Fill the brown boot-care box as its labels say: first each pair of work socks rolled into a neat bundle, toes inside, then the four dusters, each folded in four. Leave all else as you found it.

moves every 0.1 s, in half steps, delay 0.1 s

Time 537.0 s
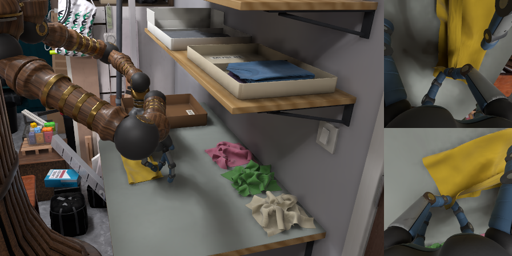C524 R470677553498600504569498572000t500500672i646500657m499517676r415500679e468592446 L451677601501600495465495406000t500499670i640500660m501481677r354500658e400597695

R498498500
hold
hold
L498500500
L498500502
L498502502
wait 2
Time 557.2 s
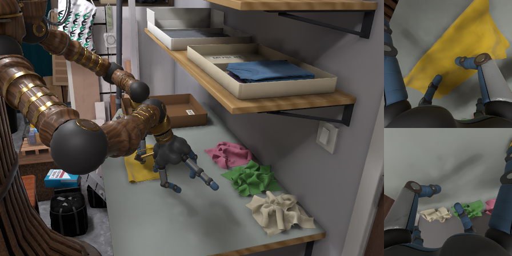C524 R499664512536593508562469572055t500463679i646500657m500537679r355500659e445579408 L453680582500600500474500597054t500537679i646500657m500463679r354500658e408617676

L498510502
hold
L498502502
hold
Lt500498500m500502500
Lt500495500m500504500
hold
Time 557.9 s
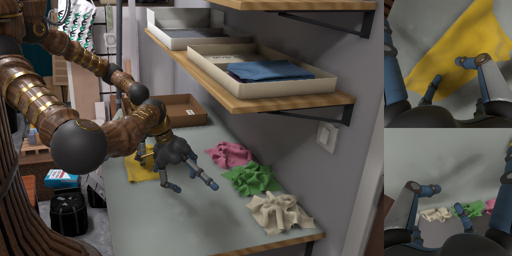C524 R499664512537593508562469572055t500463679i646500657m500537679r355500659e445579408 L452682582500600500474500597053t500536679i646500657m500464678r354500658e407618676

Lt500495500
Lt500495500m500504500
Lt500495500
Lt500495500m500504500
Lt500495500m500504500
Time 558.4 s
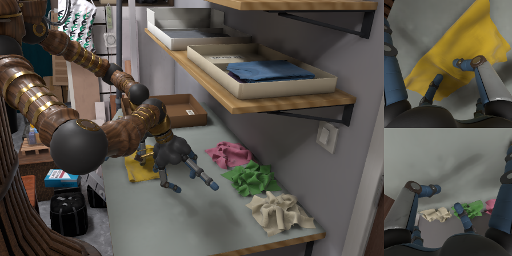C524 R499664512537593508562469572055t500463679i646500657m500537679r355500659e445579408 L452682582500600500474500597042t500529679i646500657m500468678r354500658e407618676

Lt500495500m500504500
Lt500495500m500504501
Lt500494499m500504500
Lt500494500m500500501
Lt500495500m500499500
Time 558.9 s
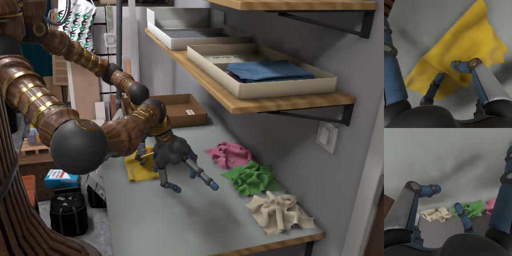C524 R499664512537593508562469572055t500463679i646500657m500537679r355500659e445579408 L453681582500600500474501597031t500521679i646500657m500471679r354500658e407618676

Lt500495500
Lt500494500
Lt500494500
Lt500495500
Lt500494500
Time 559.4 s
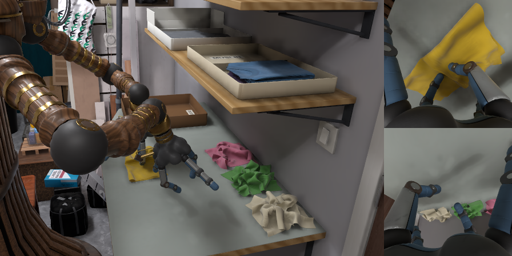C524 R499664512537593508562469572055t500463679i646500657m500537679r355500659e445579408 L452681582500600500474500597024t500513679i646500657m500470679r354500658e407618676

Lt500494500
Lt500494500
Lt500494500
Lt500494500m500501499
Lt500489493i496500503m500517493r503500503
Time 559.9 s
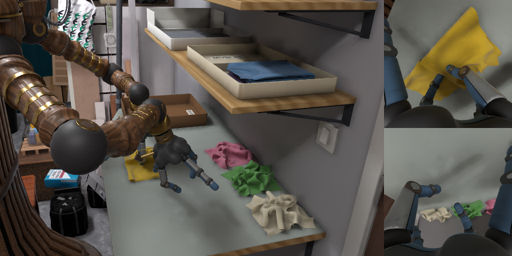C524 R499664512537593508562469572055t500463679i646500657m500537679r355500659e445579408 L452681582500600500474500597016t500505680i646500657m500470679r354500658e407618676

Lt500480484i493500506m500532482r508500506
Lt500475478i492500506m500539475
Lt500478482i492500506m500533478r508500506
Lt500478483i492500506m500532479r508500506
Li492500505r508500505
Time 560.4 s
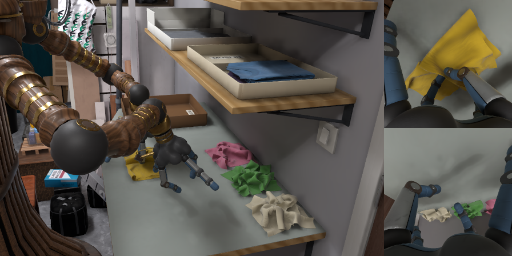C524 R499664512536593508562469572055t500463679i646500657m500537679r355500659e445579408 L452682582500600500474500597000t500498675i637500665m500479675r363500665e407618676

Li492500505r508500505
Li492500505r508500505
Li492500505r508500505
L498496502i492500505r509500505
L498484502i491500504r509500504
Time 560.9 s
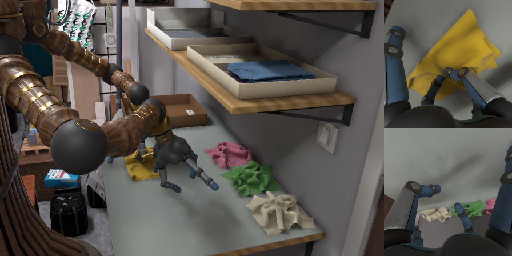C524 R499664512537593508562469572055t500463679i646500657m500537679r355500659e445579408 L452682582500600500474500597000t500499675i625500672m500479675r376500673e407618676

L500470500i492500504r507500503
L500460498500506498500r505500502
L498454498503512496500
L499452494503516494500
L499452492501520492500
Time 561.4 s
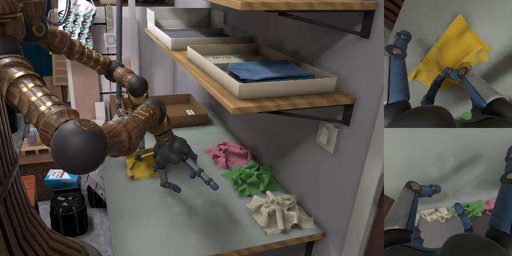C524 R499664512537593508562470572055t500463679i646500657m500537679r355500659e445579408 L453672581502600501480500598000t500499675i616500677m500479675r384500677e410615676

L501456492503526492500
L503464492503530494500
L503470494503528494500
L503476496503526494500e522466501
L503482496503524494500
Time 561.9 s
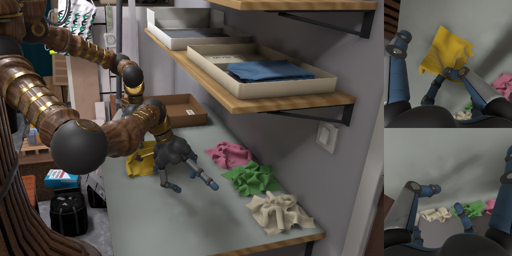C524 R499664512537593508562470572055t500463679i646500657m500537679r355500659e445579408 L454662579509600502505497600000t500499675i616500677m500479675r384500677e417606676

L503486496503520496500
L500492498
L500496500500502498500
hold
L498498502500500500500
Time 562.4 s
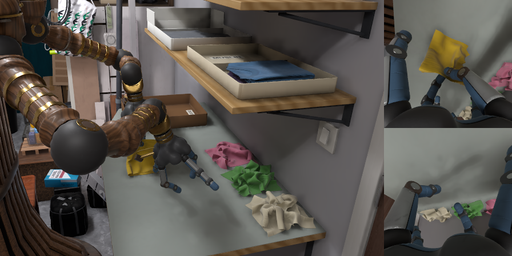C524 R499664512536593508562469572055t500463679i646500657m500537679r355500659e445579408 L455659578512599503517495598000t500499675i616500677m500479675r384500677e420601676

hold
hold
L498500502
hold
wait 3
L498484502502510498500
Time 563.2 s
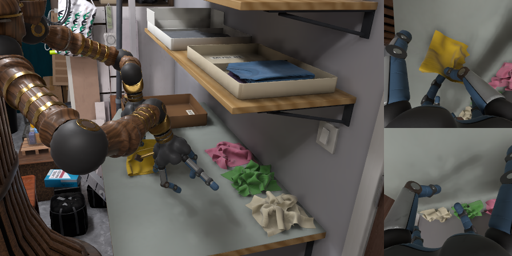C524 R499664512537593508562469572055t500463679i646500657m500537679r355500659e445579408 L455660578512599503517495598000t500499675i616500677m500479675r384500677e420601676

L500472502502520498500
L501472504502524498500
L503478507505524497500
L507484509505522497500
L510492512505522497500
